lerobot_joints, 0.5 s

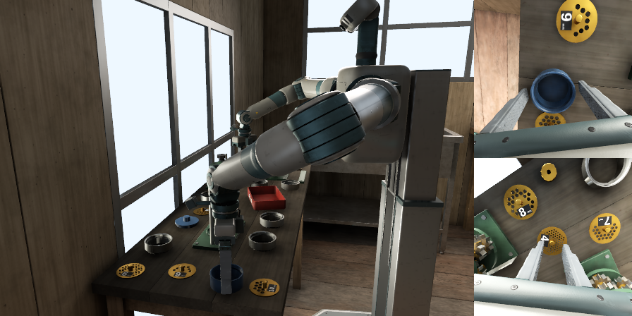R joints 100 75 -124 100 -92 66 -111, 501 -556 859, 0 0 -100, -71 -71 1, 38. L joints 91 69 -121 120 -105 64 -119, 454 406 826, 0 0 -100, 13 -99 0, 106. Torso joints 737. Base. Camera 324 1200 1323, 12 -97 -23, -99 -12 -1
{"right_j1.pos": 100.3, "right_j2.pos": 75.5, "right_j3.pos": -124.1, "right_j4.pos": 99.6, "right_j5.pos": -91.7, "right_j6.pos": 66.0, "right_j7.pos": -111.2, "right_grip.pos": 30, "left_j1.pos": 91.3, "left_j2.pos": 69.2, "left_j3.pos": -120.8, "left_j4.pos": 119.6, "left_j5.pos": -105.2, "left_j6.pos": 64.1, "left_j7.pos": -118.8, "left_grip.pos": 83, "t1.pos": 737.2, "forward.pos": 0.0, "left.pos": 0.0, "turn_left.pos": 0.0}

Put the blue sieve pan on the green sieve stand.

{"right_j1.pos": 100.3, "right_j2.pos": 75.5, "right_j3.pos": -124.1, "right_j4.pos": 99.6, "right_j5.pos": -91.7, "right_j6.pos": 66.0, "right_j7.pos": -111.2, "right_grip.pos": 30, "left_j1.pos": 92.5, "left_j2.pos": 69.0, "left_j3.pos": -119.9, "left_j4.pos": 121.7, "left_j5.pos": -104.6, "left_j6.pos": 66.4, "left_j7.pos": -116.1, "left_grip.pos": 59, "t1.pos": 737.2, "forward.pos": -0.1, "left.pos": -0.1, "turn_left.pos": 0.0}
